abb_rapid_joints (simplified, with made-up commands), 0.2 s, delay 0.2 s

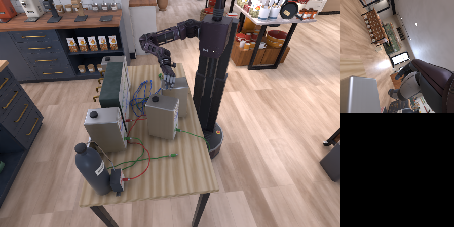R joints 70 55 -69 114 46 -39 12, 568 -103 1219, 59 8 -80, 49 75 44, 16, tips 12 20 104, 13 59 105, 5 37 62, -9 34 55, -18 33 50. Torso joints 835. Base. Camera 1290 229 1830, -64 -29 -71, -41 91 0
MoveAbsJ [70.5,54.5,-69.1,114.5,45.8,-38.5,12.5], v10, fine, tool0;
g_MoveTo 15.9;
Set_thumb [12.3,19.6,104.3];
Set_index [12.8,59.3,105.0];
Set_middle [5.3,36.9,62.5];
Set_ring [-8.5,33.5,55.5];
Set_little [-17.8,32.7,49.7];
Set_torso [835.0];
Set_base [0.0,0.0,0.0];

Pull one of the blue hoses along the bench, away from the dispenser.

MoveAbsJ [70.5,54.3,-69.2,114.2,45.9,-38.6,12.3], v40, fine, tool0;
g_MoveTo 16.0;
Set_thumb [13.1,19.6,104.1];
Set_index [12.8,58.9,105.0];
Set_middle [5.2,36.9,62.6];
Set_ring [-8.6,33.6,55.4];
Set_little [-17.5,32.6,49.6];
Set_base [-23.1,-8.0,-0.8];
